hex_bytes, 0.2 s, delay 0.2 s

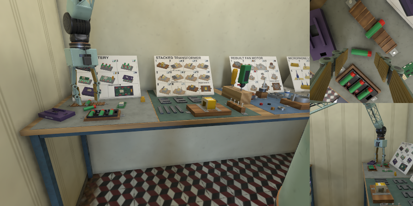R -342 230 713, 0 100 -1, 67 1 74, 77. Base. Camera 294, 0 33 94, 100 -1 0

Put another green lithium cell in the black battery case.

8017FF8708008008008FA800800800
